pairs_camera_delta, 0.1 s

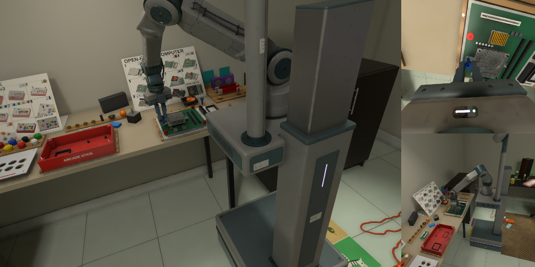R -173 -80 1051, 11 85 52, 82 -37 44, 15. Base. Camera 544, -11 -85 -52

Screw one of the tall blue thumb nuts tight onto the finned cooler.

position x=-1 y=-1 z=+0 rotation rx=+0.0 ry=-0.4 rz=-0.3 grip=+11
